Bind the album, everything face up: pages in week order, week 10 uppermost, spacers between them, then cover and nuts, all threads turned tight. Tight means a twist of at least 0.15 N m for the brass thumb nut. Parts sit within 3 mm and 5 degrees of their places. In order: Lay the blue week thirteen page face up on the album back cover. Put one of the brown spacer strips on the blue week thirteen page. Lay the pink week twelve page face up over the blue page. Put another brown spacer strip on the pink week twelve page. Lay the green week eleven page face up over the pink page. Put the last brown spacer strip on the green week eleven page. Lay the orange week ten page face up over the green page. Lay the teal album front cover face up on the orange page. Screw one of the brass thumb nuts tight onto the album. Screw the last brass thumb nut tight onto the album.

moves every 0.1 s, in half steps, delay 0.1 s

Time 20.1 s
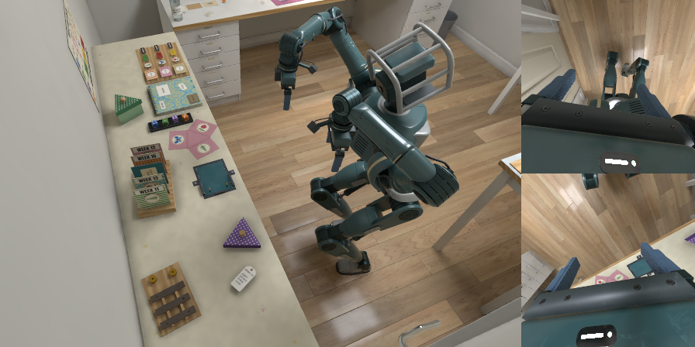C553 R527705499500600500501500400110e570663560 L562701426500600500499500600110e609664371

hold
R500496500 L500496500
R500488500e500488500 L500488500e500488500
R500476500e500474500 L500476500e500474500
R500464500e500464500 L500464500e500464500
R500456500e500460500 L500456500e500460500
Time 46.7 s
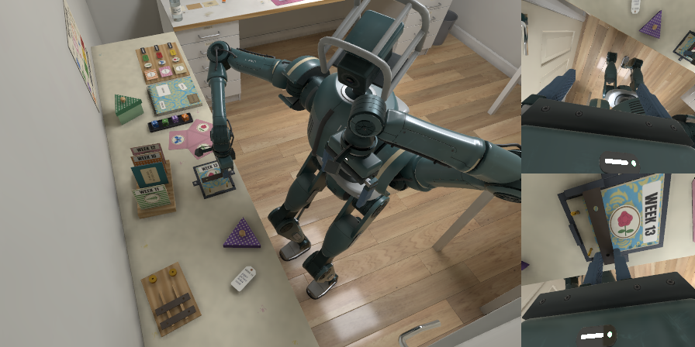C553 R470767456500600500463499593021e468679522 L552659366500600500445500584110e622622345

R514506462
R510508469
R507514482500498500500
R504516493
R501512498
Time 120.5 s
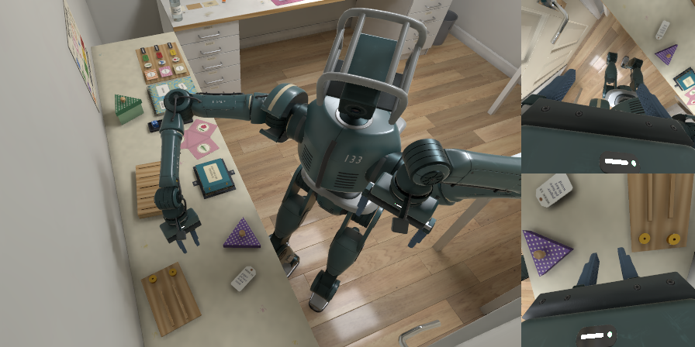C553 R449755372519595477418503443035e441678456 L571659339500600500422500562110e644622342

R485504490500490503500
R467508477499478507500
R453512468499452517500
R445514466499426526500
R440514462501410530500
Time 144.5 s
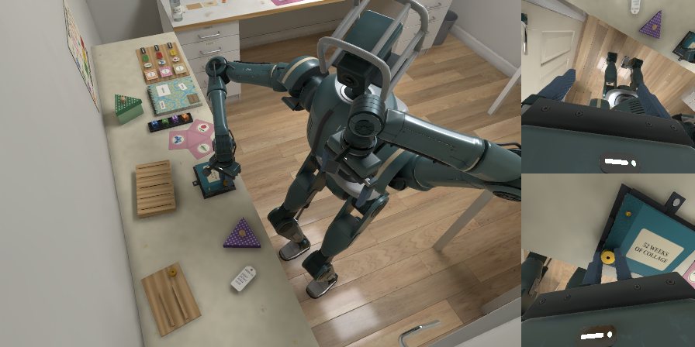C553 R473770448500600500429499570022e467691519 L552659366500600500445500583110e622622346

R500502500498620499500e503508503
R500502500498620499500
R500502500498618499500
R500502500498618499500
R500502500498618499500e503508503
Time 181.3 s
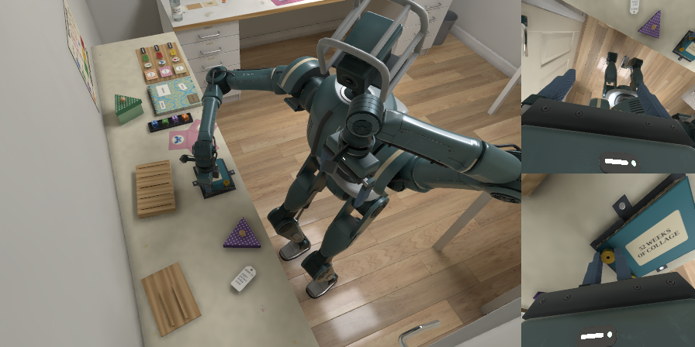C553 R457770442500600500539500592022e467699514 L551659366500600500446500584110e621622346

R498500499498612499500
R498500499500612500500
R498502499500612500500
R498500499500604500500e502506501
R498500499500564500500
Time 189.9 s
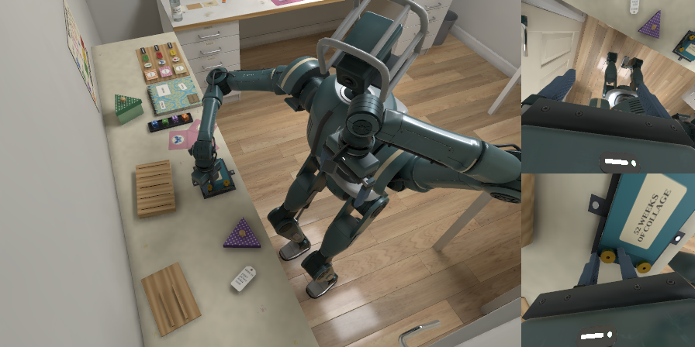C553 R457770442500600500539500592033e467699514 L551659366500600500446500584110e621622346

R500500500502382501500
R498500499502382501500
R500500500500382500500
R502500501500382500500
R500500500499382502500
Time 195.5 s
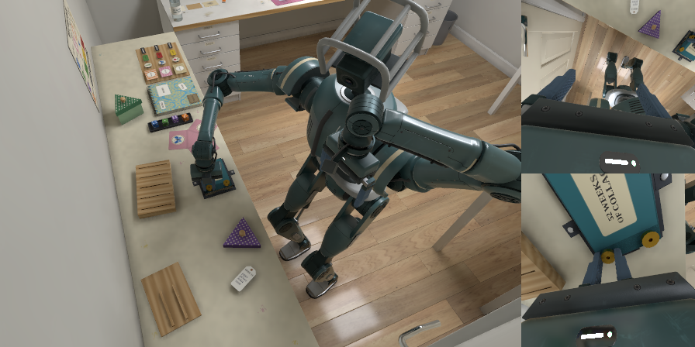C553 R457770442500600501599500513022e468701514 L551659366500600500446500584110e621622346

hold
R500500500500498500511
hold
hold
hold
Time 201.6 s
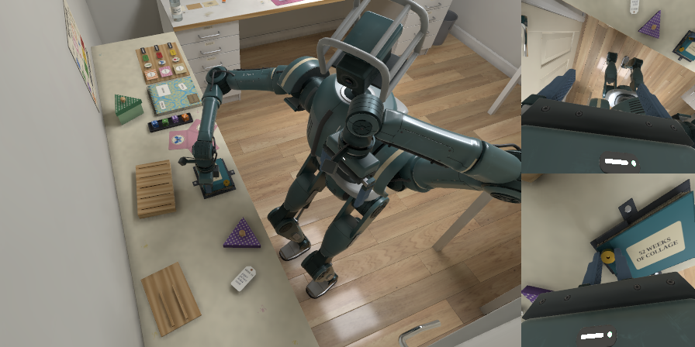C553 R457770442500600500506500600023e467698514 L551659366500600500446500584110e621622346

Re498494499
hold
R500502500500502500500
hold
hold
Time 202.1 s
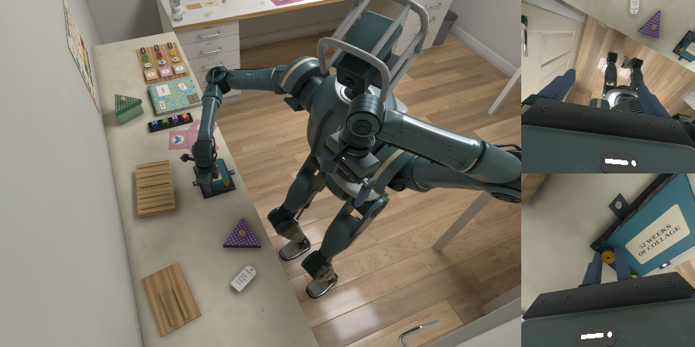C553 R457770442500600500516500599023e467698514 L551659366500600500446500584110e621622346

R500502500500500500510
hold
hold
hold
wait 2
R500478500
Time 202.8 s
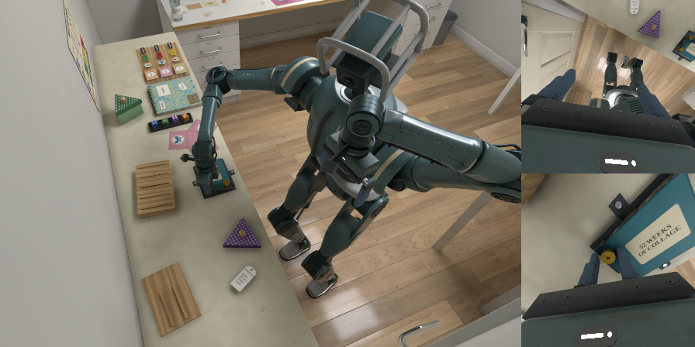C553 R457770442500600501516499599033e467698514 L551659366500600500446500584110e621622346

R500454503500500500540
R509426511500500500540
R520406522500500500540
R539402541500500500540
R553408555500500500540
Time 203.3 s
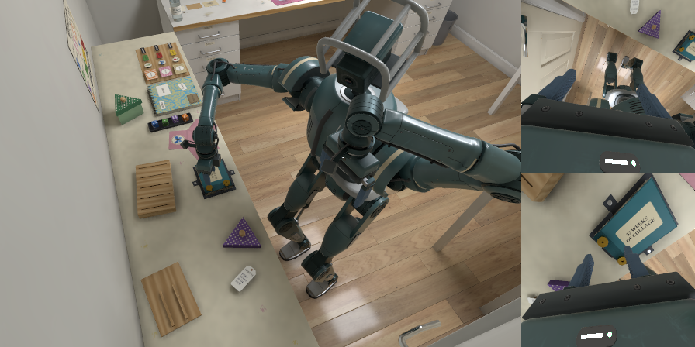C553 R461750447500600500516500599064e468690521 L551659366500600500446500584110e621622346

R553424555501500498540
R545440546501500498537
R531456531
R520472522
R509486511
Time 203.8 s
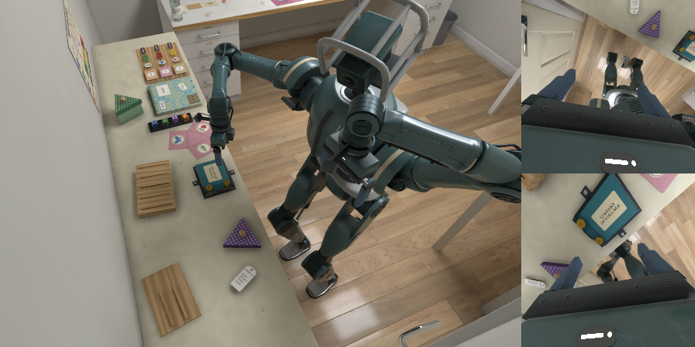C553 R472734457500600500517500599109e474684533 L551659366500600500446500584110e621622346

R503496503
hold
R500502500
hold
hold
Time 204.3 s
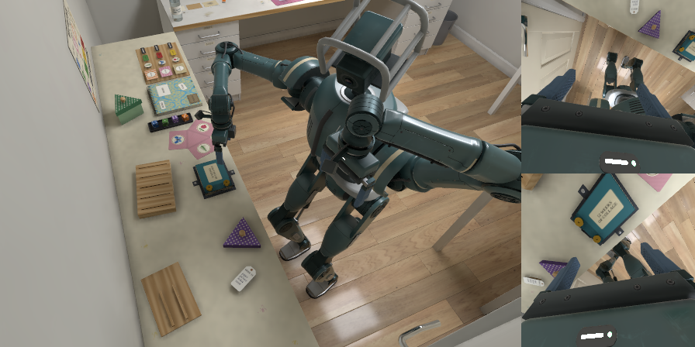C553 R472734458500600500517500599110e474684533 L551659366500600500446500584110e621622346

hold
hold
hold
hold
hold
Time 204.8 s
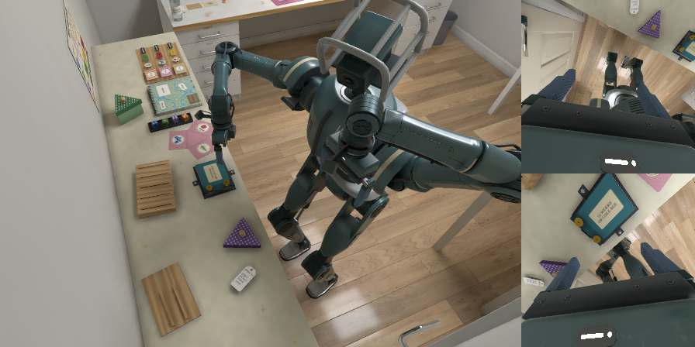C553 R472734458500600500517500599110e474684533 L551659366500600500446500584110e621622346

done
